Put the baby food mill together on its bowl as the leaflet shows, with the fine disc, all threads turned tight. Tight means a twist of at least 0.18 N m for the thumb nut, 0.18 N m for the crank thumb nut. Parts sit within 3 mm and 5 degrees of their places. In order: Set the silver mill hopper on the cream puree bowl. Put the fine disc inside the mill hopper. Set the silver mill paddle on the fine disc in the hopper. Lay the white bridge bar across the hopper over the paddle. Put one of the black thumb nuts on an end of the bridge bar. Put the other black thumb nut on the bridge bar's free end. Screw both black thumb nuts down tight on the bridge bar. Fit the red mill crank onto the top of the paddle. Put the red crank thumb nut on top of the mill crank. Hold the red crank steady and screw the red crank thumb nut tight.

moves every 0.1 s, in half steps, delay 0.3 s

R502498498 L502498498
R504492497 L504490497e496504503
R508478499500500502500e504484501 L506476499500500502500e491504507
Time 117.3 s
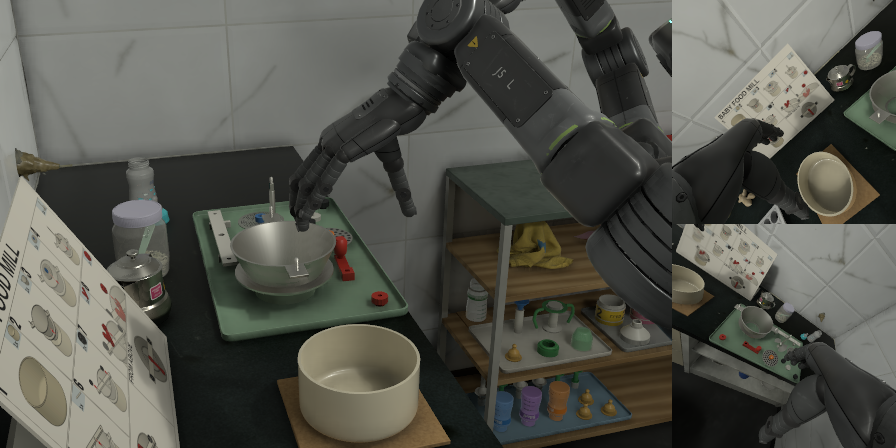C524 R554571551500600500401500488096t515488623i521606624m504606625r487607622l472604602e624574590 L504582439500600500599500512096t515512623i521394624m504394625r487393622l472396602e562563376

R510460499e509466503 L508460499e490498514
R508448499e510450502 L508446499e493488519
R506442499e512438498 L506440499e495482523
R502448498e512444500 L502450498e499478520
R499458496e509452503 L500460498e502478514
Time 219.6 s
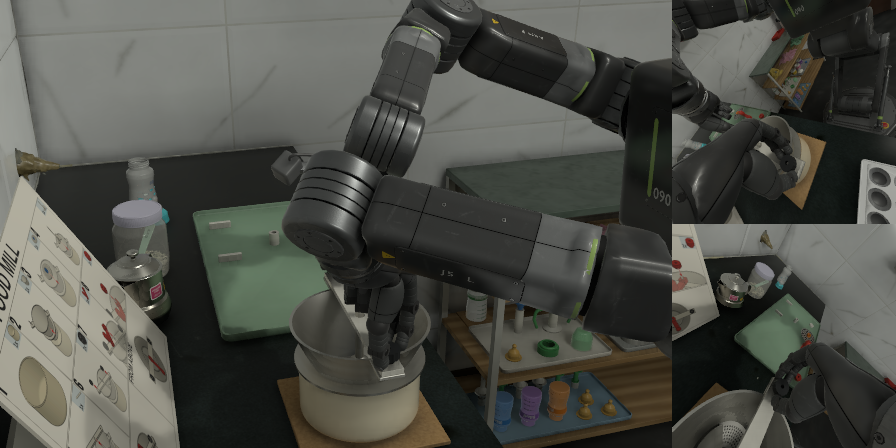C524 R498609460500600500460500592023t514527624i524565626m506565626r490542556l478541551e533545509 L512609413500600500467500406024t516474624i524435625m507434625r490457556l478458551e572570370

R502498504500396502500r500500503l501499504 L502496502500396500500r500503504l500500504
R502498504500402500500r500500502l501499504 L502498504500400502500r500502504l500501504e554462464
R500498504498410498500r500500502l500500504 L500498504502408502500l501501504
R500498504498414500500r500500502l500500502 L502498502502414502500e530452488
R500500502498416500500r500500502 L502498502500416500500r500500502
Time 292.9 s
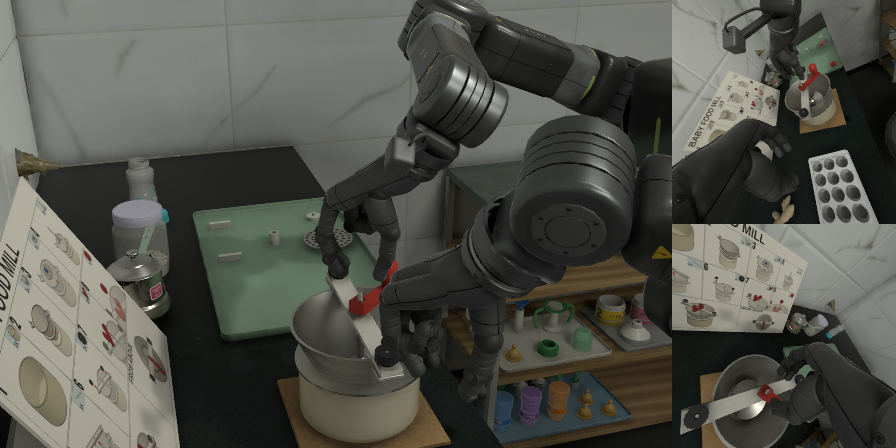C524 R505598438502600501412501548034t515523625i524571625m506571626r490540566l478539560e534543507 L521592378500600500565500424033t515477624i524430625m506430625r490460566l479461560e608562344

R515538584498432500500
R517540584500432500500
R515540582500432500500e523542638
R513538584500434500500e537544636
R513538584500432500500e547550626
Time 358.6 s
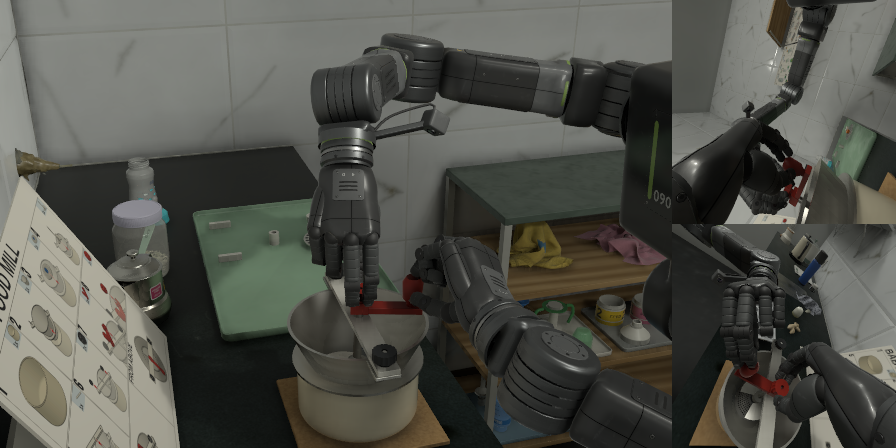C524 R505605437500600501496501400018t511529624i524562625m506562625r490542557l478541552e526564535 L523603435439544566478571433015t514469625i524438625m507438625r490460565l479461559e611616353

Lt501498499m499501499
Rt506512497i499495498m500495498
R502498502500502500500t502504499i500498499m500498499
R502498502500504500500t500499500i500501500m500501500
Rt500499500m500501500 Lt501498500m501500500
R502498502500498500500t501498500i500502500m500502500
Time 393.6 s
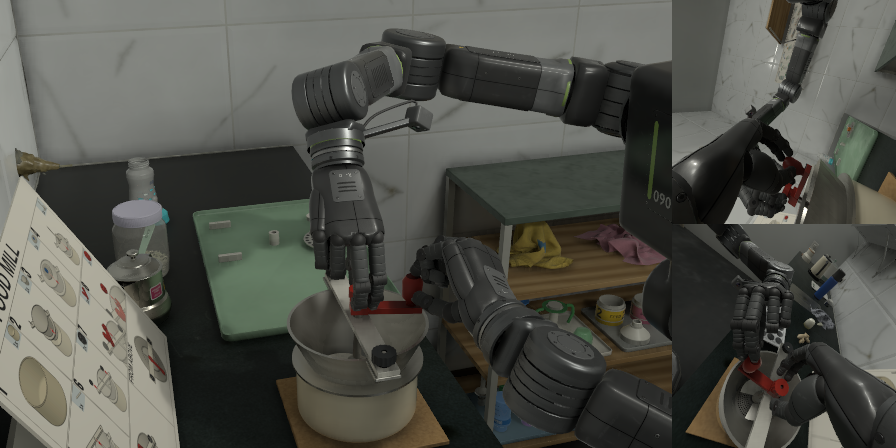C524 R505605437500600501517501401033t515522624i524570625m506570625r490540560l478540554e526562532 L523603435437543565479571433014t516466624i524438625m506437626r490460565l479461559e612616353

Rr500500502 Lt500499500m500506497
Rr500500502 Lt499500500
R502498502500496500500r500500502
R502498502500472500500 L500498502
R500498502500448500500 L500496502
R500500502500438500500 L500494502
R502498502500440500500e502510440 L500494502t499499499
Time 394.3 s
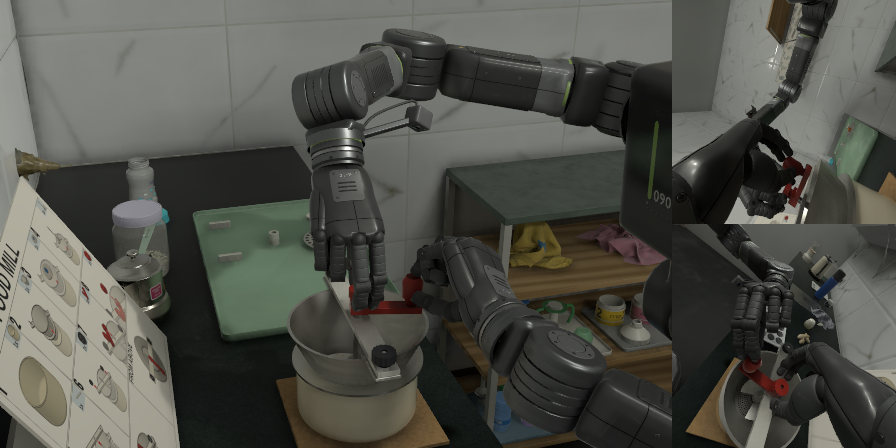C524 R505605437500600501518501402033t515522624i524570625m506571625r490540565l479539559e526562532 L523603435437543565479571433014t516467625i524438625m506438625r490460565l479461559e612616353

R502498502500452500500 L500494502
R502496504500466500500 L502494504m499502499
R502498504500482500500 Lm499500500
Lt500501500m500497501
Lt500501501m500496502
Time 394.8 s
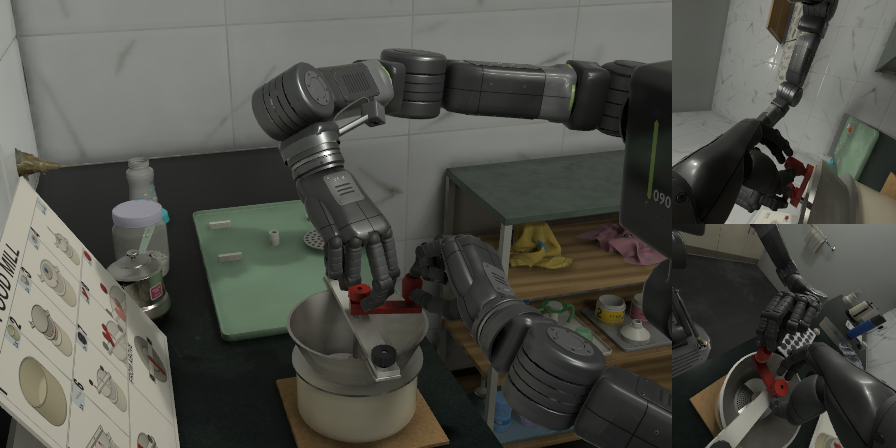C524 R505605437500600500562500422033t515522624i524570625m506571625r490540566l479539559e526566519 L523602435437543565479571432012t515467624i524438625m506443624r490460565l479461559e612615353

hold
Rt500503500i500499500m500498500 Lm500498501
R500498502500502500500t500508500i500493500m500492500
R500498504500504500500t500502500i499500500m500499500
Rt501510498i499496500m500496499r500500499l500500499
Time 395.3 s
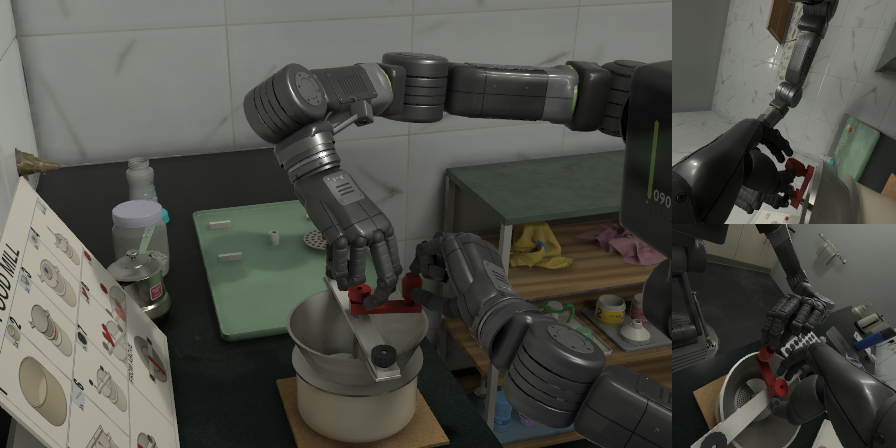C524 R505605437500600500568500427033t515522624i524570625m506571625r490540566l479539559e527567516 L523602435437543565479571432014t515468624i524438625m506440625r490460565l479461559e612615353

Rt500503500i500497500m500497500r500500501l500500501
Rt500503500r500500501
Rt500501500i500501500m500499500
Rt501512497i499497499m500497498r500501498l501500498
Rt502521493i498491497m499492496r500500497
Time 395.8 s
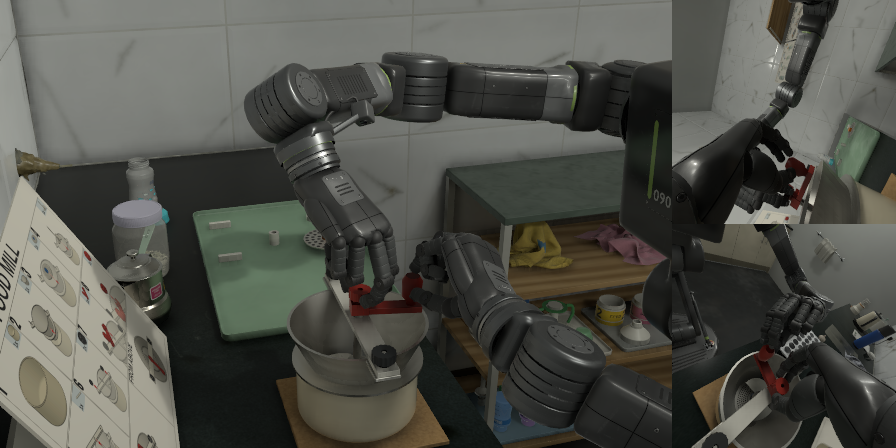C524 R505605437500600500567500426022t515529624i523567625m506566625r490540565l478539559e526567517 L523602435437543565479571432014t515468625i524438625m506439625r490460565l479461559e612615353

Rt503524491i498489496m499489495r500500497l501500497
R502498502500502500500t502522492i499489497r500500497l501500497
R502498502500510500500t501515495i499492498m500491497r500500497
R502498502500518500500r500500497l501500497
R500498502500524500500i499493498r500500497
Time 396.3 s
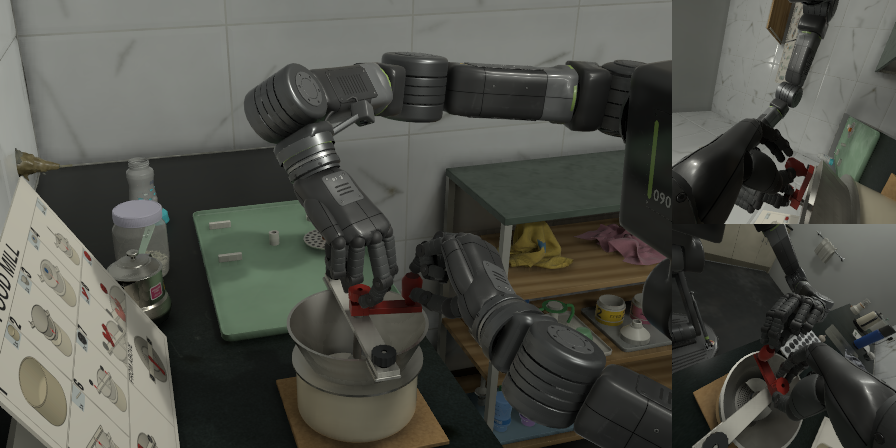C524 R505605437500600500567500426018t515531624i523565625m506565625r490540564l479539558e526567517 L523602435437543565479571432014t515468625i524438625m506439625r490460565l479461559e612615353

R500498502498524500500l500500498 Lt501500499
R502498502498518500500t503516495r500501497l500500498
R502498502500512500500 Lt501499499
R502498502500510500500e500490508
R502498502500510500500t504519494i498492498m500490497r499501499l500501499
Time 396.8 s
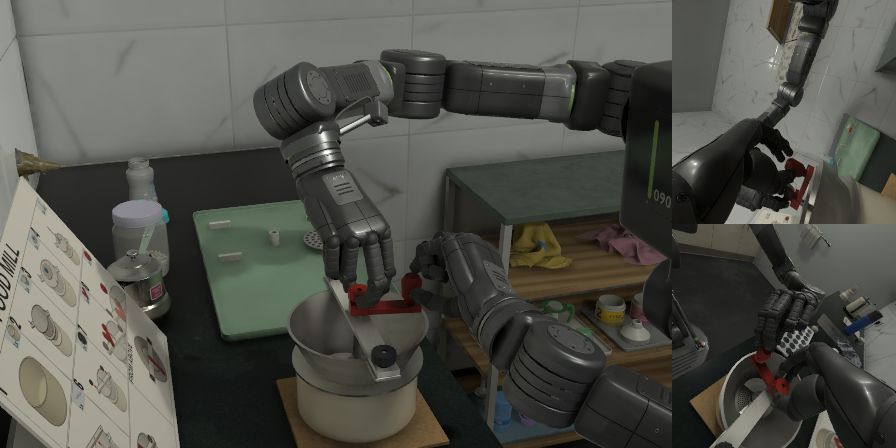C524 R505605437500600500554500416018t514531624i524564625m506565625r490540559l479539554e526567522 L523602435437543565479571432015t515468625i524438625m506439625r490460565l479461559e612615353

R502498502500510500500t505521493i498491498m500489496 Lt500499500
R502498502500510500500t506523492i498490497m500488495r500501499
R500498502500510500500r500501499l500501499 Lt500498500
R500498502500510500500
R502498502500510500500t507523491r500502499l500501499 Lt501498500
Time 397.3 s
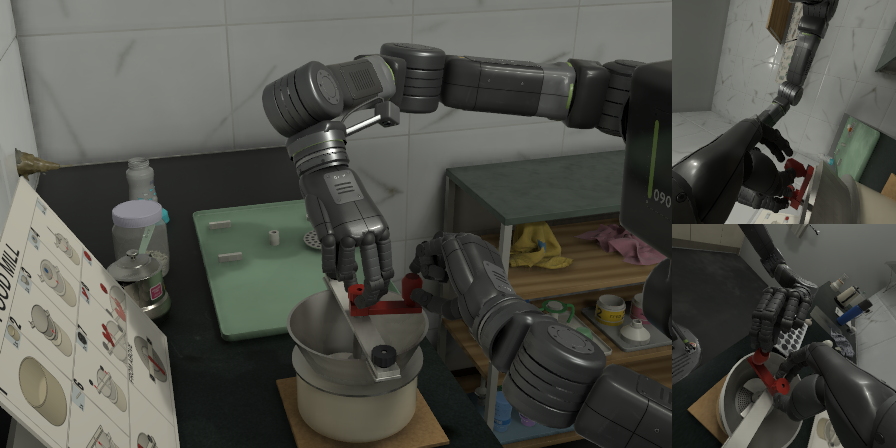C524 R505605437500600500546500411017t513531624i524563625m506565625r490541557l479540552e526565525 L523602435437543565479571432015t515468624i524438625m506439625r490460565l479461559e612615353

R502498502498510500500
R502498502498510502500
R502498502500510500500
R502498502500510500500 Lt502498500
R500498502500510500500t509524491 Lt502497500
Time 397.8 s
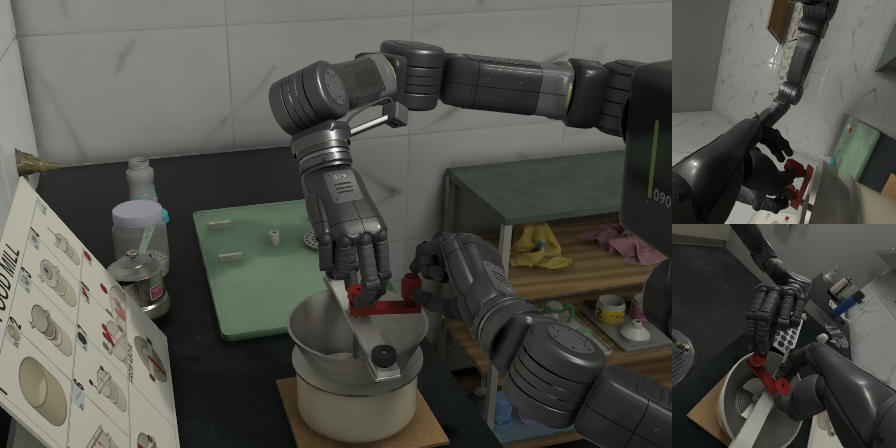C524 R505605437501600500538500407017t512531624i524562625m507565625r490543556l478541551e526565527 L523602435437543565479571432015t514468624i524438625m506439625r490460565l479461559e612615353

R500498502500510500500
R502498500500510500500
R502498500500510502500
R502498502500510502500t511524491i498492497
R502498502500512500500
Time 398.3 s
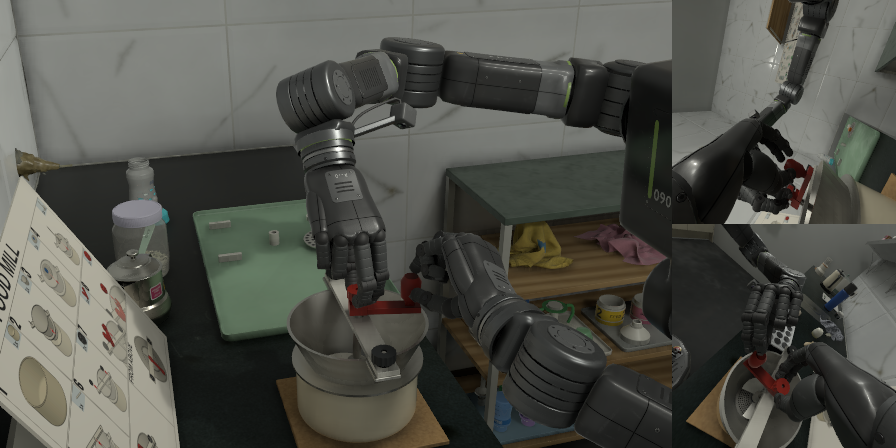C524 R505605437501600500530500405017t512531623i524562625m507565625r490543556l478541551e526564529 L523602435437543565479571432015t514468625i524438625m506439625r490460565l479461559e612615353

R500498502500512500500
R500498500500510500500
R502498500500510500500t513524491m498487495
Lt503497499
Lt503496499
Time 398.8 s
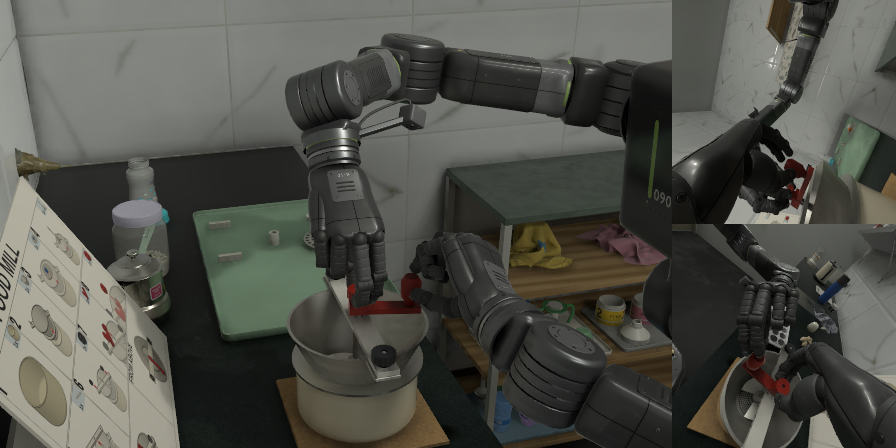C524 R505605437500600501522500402017t511531623i524562624m507565625r490543556l478541551e526563531 L523602435437543564479571432015t514468625i524438625m506439625r490460565l479461559e612615353

hold
hold
Rt507513497i499496499m500494498
Rt499500500i500499500m500499500 Lt504496499
Rt500499500i500501500m500501500
Rt501499500i500502500m500502500 Lt503496499
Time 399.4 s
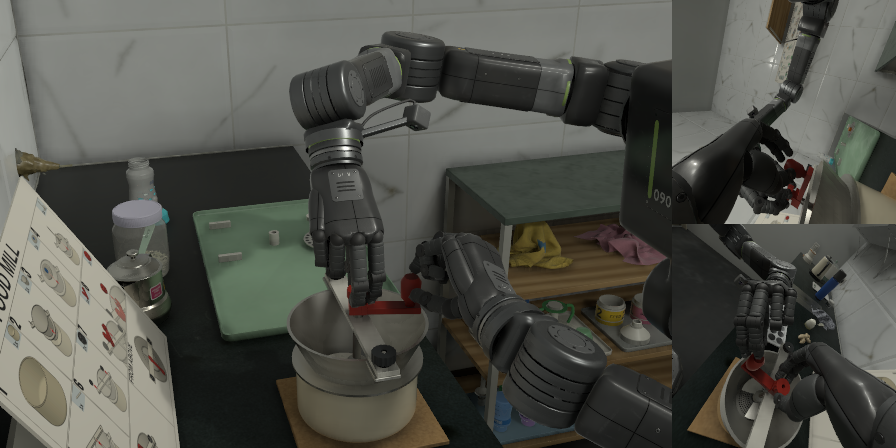C524 R505605437500600501518501402017t512531624i524561624m505564625r490543556l478541551e526563532 L523602435437544564480571432015t514468625i524438625m506439625r490460565l479461559e612615353

R500498502t502499500i500503500m500503500
Rt502498500i500503500m500503500 Lt500499500
Rt502494500i500507501m500505500r500498504l500499501 Lt498502500
Rt502495500m500503500l501498505 Lt498503501
Rt502497500m501502500r500498507l500499504 Lt498503501
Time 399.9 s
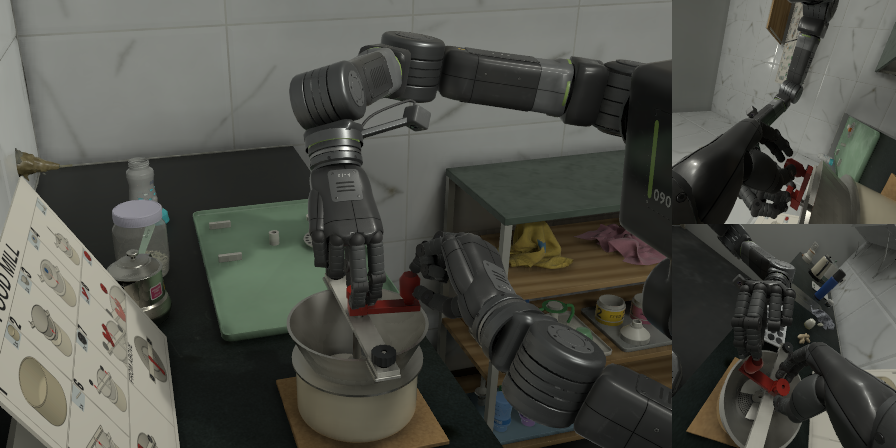C524 R505605437500600501517501402023t512528624i524564624m505567625r490543556l478541551e526563532 L523602435437543565479571432011t518465624i524438625m506439625r490460565l479461559e612615353

Rr500500504l501499506
Rr500500504
Rl501500504
Rt501500500r500500502l500500502
hold
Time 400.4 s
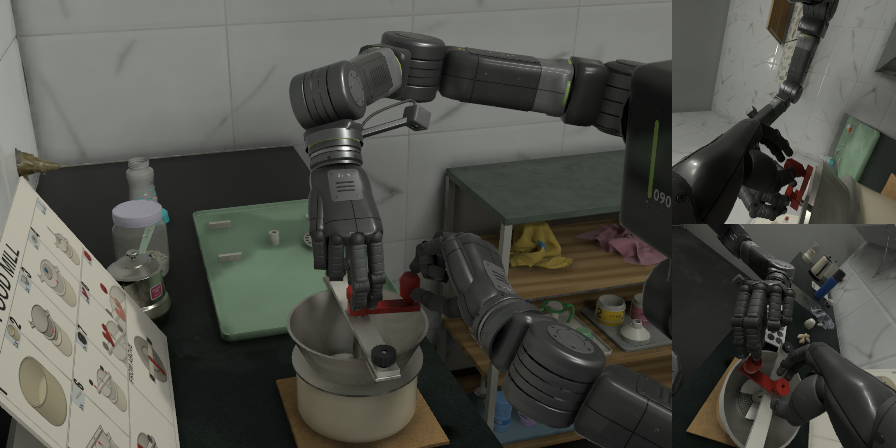C524 R505605437500600501517501402033t514523624i524570625m506571625r490541563l479539557e526563532 L523602435437543565479571432014t516468625i524438625m506439625r490460565l479461559e612615353

Rr500499501
R502486502 L504496496
R502464502r500499501e504478498 L510492488
R502446506e506468500 L518488480
R502436512500502500500 L522484474
R502440530500506500500 L526474468e528494488
R498454554500512500500 L532462460e532488486
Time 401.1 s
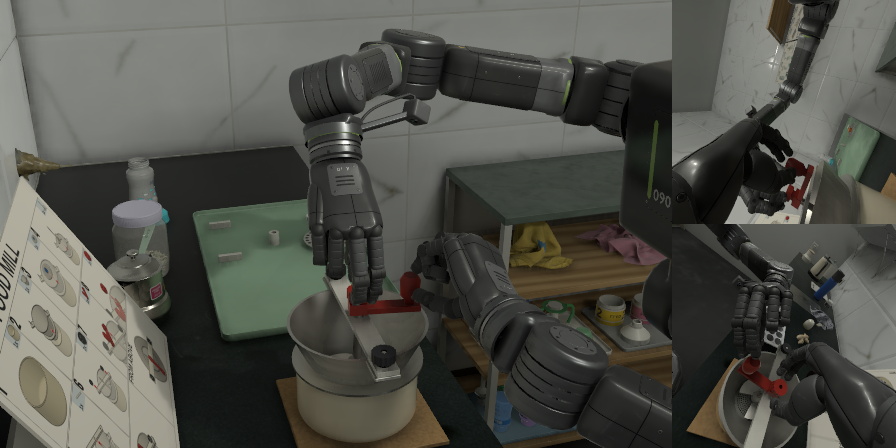C524 R505603437500600501517501401033t515523624i524570625m506571625r490540565l479539559e527561531 L523602435437543565479571432014t516468625i524438625m506439625r490460565l479461559e613615352

R497466580498518500500 L534454456e534486486
R497470598498520500500 L534452458e532490488
R497474602500522500500 L530454462e524494492
R497478592502520500500 L524462468e518498496
R499482576502516500500 L520470474e514498498
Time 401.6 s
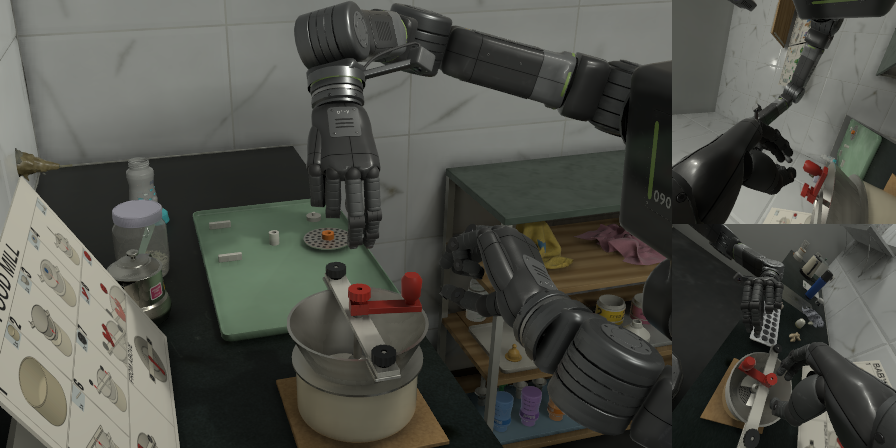C524 R505590445500600500511500401033t515523624i524570625m506571625r490540566l479539559e529554541 L530595425437543565480571432014t516468625i524438625m506439625r490460565l479461559e621612348

R500488554500510500500 L516478480
R500494532500506500500 L510486488
R500494514
hold
hold
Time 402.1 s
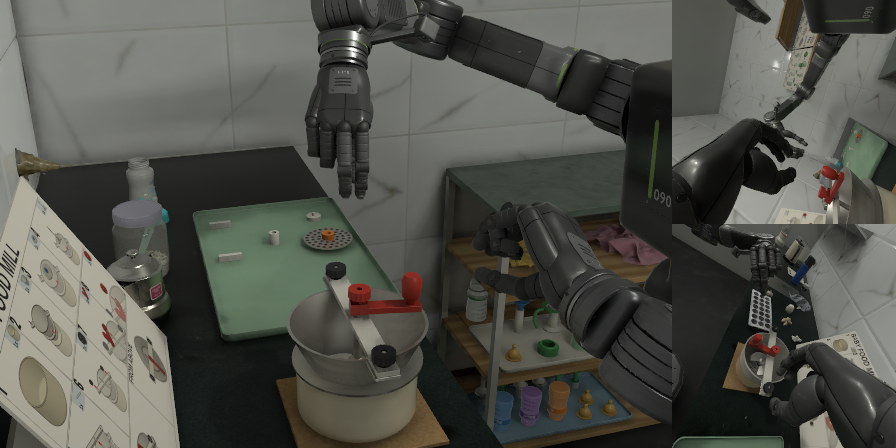C524 R504584469500600500493500400033t515523624i524570625m506571625r490540566l479539559e536553561 L537585416437544565479571432014t516468625i524438625m506439625r490460565l479461559e626611347

hold
hold
hold
R504498500
hold
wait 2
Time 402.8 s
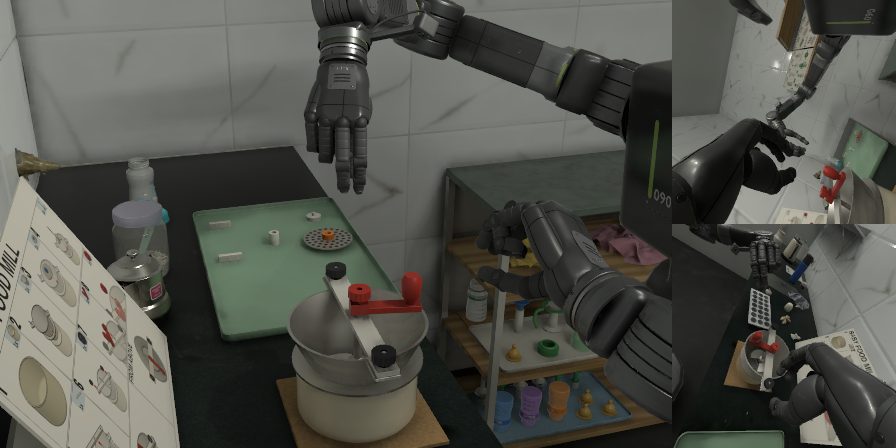C524 R504584470500600500492500400033t515523624i524570625m506571625r490540566l479539559e536553562 L537585415437543565479571432014t516468625i524438625m506439625r490460565l479461559e626610347

hold
hold
hold
hold
hold
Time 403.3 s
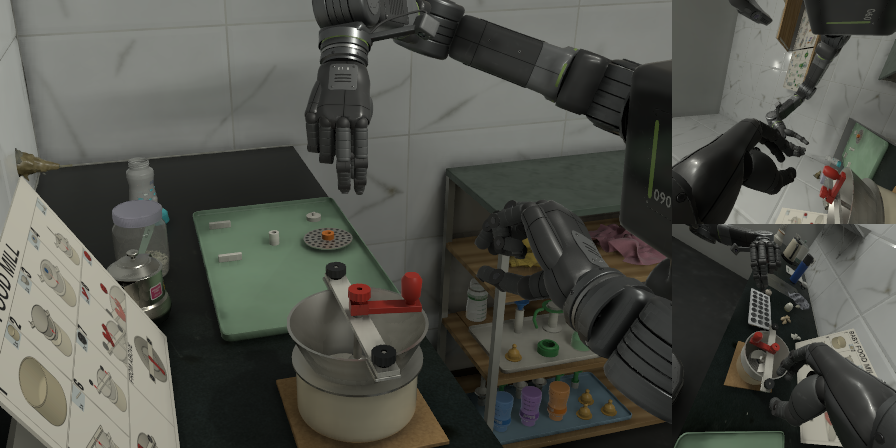C524 R504584470500600500492500400033t515523624i524570625m506571625r490540566l479539559e536553562 L537585415437543565479571432014t516468625i524438625m506439625r490460565l479461559e626610347

hold
hold
hold
hold
hold
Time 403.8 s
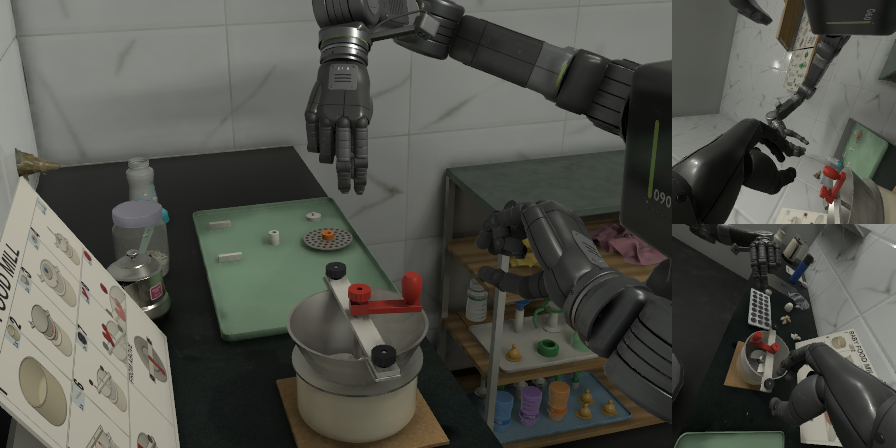C524 R504584470500600500492500400033t515523624i524570625m506571625r490540566l479539559e536553562 L537585415437543565479571432014t516468625i524438625m506439625r490460565l479461559e626610347

done
